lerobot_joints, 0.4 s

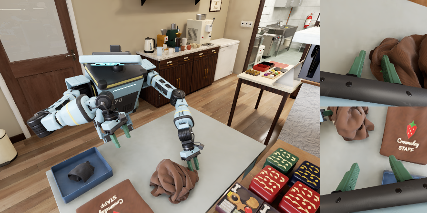R joints 115 52 -69 109 86 -95 36, 525 -242 1089, 31 12 -94, 34 -94 -1, 66. L joints 100 9 -92 51 60 -49 50, 731 71 824, 54 -12 -83, -8 -99 9, 35. Torso joints 425. Base. Camera 1108 -526 1649, -64 57 -51, 66 75 0
{"right_j1.pos": 115.3, "right_j2.pos": 51.9, "right_j3.pos": -68.6, "right_j4.pos": 109.0, "right_j5.pos": 86.0, "right_j6.pos": -94.6, "right_j7.pos": 36.2, "right_grip.pos": 60, "left_j1.pos": 99.6, "left_j2.pos": 9.3, "left_j3.pos": -92.3, "left_j4.pos": 50.7, "left_j5.pos": 60.1, "left_j6.pos": -49.3, "left_j7.pos": 49.8, "left_grip.pos": 32, "t1.pos": 425.4, "forward.pos": 0.0, "left.pos": 0.0, "turn_left.pos": 0.0}

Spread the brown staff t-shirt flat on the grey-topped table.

{"right_j1.pos": 115.4, "right_j2.pos": 51.8, "right_j3.pos": -68.6, "right_j4.pos": 108.9, "right_j5.pos": 86.0, "right_j6.pos": -94.6, "right_j7.pos": 36.2, "right_grip.pos": 60, "left_j1.pos": 99.7, "left_j2.pos": 8.1, "left_j3.pos": -92.5, "left_j4.pos": 49.2, "left_j5.pos": 60.0, "left_j6.pos": -49.9, "left_j7.pos": 49.7, "left_grip.pos": 16, "t1.pos": 425.3, "forward.pos": -0.1, "left.pos": 0.0, "turn_left.pos": 0.0}
